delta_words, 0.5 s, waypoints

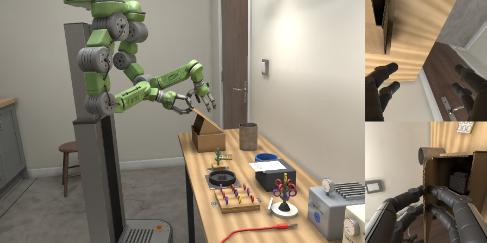R 25 295 1464, 91 40 11, -40 91 -5, 0, tips 18 -6 146, 18 8 146, -18 7 146, -18 -7 146. L 121 317 1657, 27 84 47, -44 -33 84, 96, tips 18 56 147, 18 -56 147, -18 -56 147, -18 56 147. Base. Camera 1315, -1 24 97, 100 5 0

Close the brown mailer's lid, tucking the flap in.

R left 1 down 5 near 1 tipaway 1 tipright 8t500512494i500485493m500483492r500514492 L right 39 down 27 near 68 tipaway 6 ccw 14 tipleft 14 open 1t500500500i500500500m500500500r500500500 B500500500
